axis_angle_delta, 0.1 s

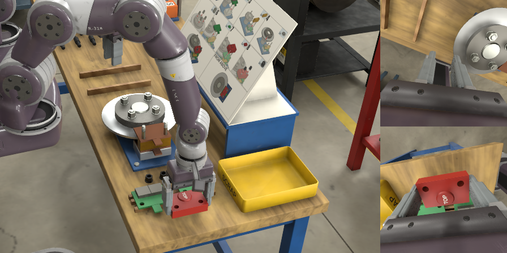R 367 -360 62, 0 1 -100, -100 4 0, 88. L 354 146 173, 0 1 -100, 21 -98 -1, 32. Base. Camera -112 -1325 1070, 35 72 -59, 91 -40 6

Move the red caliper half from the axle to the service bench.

right position: -0.1 -1.0 -2.8; rotation: -0.86 -0.50 0.04 0.6; gripper: 7.8
left position: 0.0 0.0 0.0; rotation: -0.27 0.96 -0.07 0.1
base: 0.0 0.0 0.0
